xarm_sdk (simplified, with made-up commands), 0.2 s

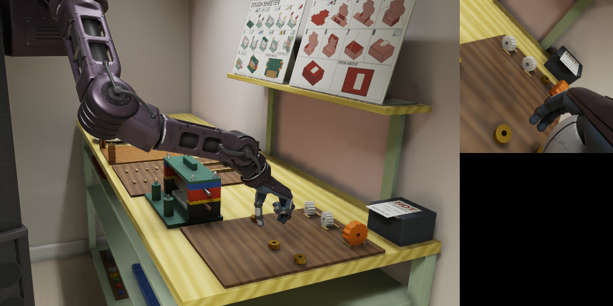R 339 -485 92, 0 -1 -100, 96 -28 0, 41, tips 12 12 104, 20 66 105, 5 66 105, -9 34 55, -18 33 50. Base. Camera -362 -1057 486, 68 69 -26, 72 -70 3
arm.set_servo_cartesian([338.9, -484.7, 92.3, -180.0, 0.3, 73.5])
arm.set_gripper_position(435)
arm.move_thumb(12.2, 12.4, 104.3)
arm.move_index(19.7, 66.3, 105.5)
arm.move_middle(5.4, 66.2, 105.1)
arm.move_ring(-8.6, 33.8, 55.2)
arm.move_little(-18.1, 32.6, 50.2)
base.move(0.0, 0.0, 0.0)

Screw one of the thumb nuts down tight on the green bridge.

arm.set_servo_cartesian([360.4, -475.9, 62.7, -180.0, 0.3, 75.0])
arm.set_gripper_position(433)
arm.move_thumb(12.3, 12.2, 104.3)
arm.move_index(19.7, 66.4, 105.5)
arm.move_middle(5.4, 65.8, 105.1)
arm.move_ring(-8.7, 34.5, 54.5)
arm.move_little(-17.5, 32.6, 49.5)
base.move(0.0, 0.1, 0.0)
